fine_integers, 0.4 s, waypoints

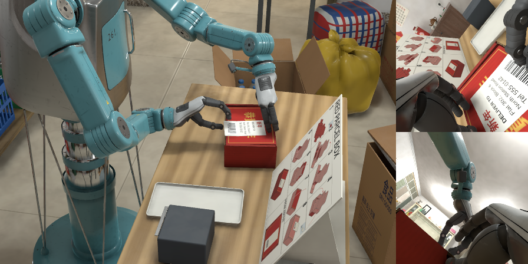R 441 -34 85, 88 13 -47, 46 6 88, 29, tips 15 25 124, 21 69 125, 4 69 126. L 574 -35 89, 23 1 -97, -24 97 -5, 26, tips 13 -26 124, 21 -68 125, 4 -67 125. Base. Camera 660 -1488 1020, -16 82 -55, 98 20 0
44092,-3376,8462,14644,16854,10208,2882,1533,2524,12401,2110,6874,12517,428,6939,12571,57435,-3472,8942,-3580,28895,-264,2598,1334,-2649,12449,2136,-6765,12543,371,-6728,12539,0,0,0

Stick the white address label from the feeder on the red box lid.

45075,-3209,9163,14647,16859,10206,2894,1548,2500,12404,2109,6867,12519,404,6962,12502,57404,-3277,8282,-3585,28950,-284,2960,1682,-2249,12449,2070,-6791,12555,366,-6798,12519,9,-1,1
